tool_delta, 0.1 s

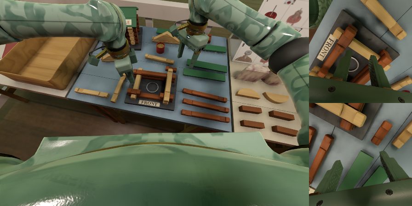R 142 378 372, -3 99 -15, -51 12 85, 72. L -99 374 279, 9 100 -2, -24 4 97, 33. Base. Camera 1325, 0 92 39, 100 0 0

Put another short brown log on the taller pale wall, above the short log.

R504512507500501482500 L512505501501500482500 B500500500
